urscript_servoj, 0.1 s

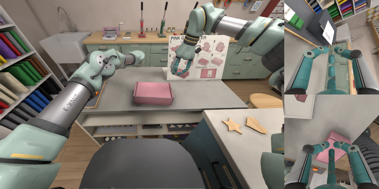R joints 113 33 -101 75 -102 110 11, 574 -193 1009, 1 15 -99, -100 7 0, 14, tips 0 -15 147, 13 7 147, -13 7 146. L joints 101 -7 -140 40 -143 104 85, 748 219 971, 45 82 -35, 5 37 93, 18, tips 0 17 147, 15 -9 147, -14 -8 146. Torso joints 261. Base. Head 0 45. Camera 109 -2 1298, 70 0 -71, 0 -100 0
servoj([1.9708, 0.5677, -1.7636, 1.3121, -1.7743, 1.9191, 0.1866]) # right
rq_move(230) # right
set_thumb([0.000, -0.015, 0.147]) # right
set_index([0.013, 0.007, 0.147]) # right
set_middle([-0.013, 0.007, 0.146]) # right
servoj([1.7611, -0.1222, -2.4404, 0.6903, -2.5039, 1.8233, 1.4852]) # left
rq_move(223) # left
set_thumb([0.000, 0.017, 0.147]) # left
set_index([0.015, -0.009, 0.147]) # left
set_middle([-0.014, -0.008, 0.146]) # left
set_torso([0.261])
set_base([0.000, 0.000, 0.0000])
set_head([-0.0007, 0.7851])

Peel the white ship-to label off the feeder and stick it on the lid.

set_middle([-0.013, 0.007, 0.147]) # right
servoj([1.7069, -0.1117, -2.4807, 0.6877, -2.5641, 1.8079, 1.5170]) # left
set_index([0.014, -0.009, 0.147]) # left
set_middle([-0.014, -0.008, 0.147]) # left
set_base([0.000, 0.000, 0.0002])
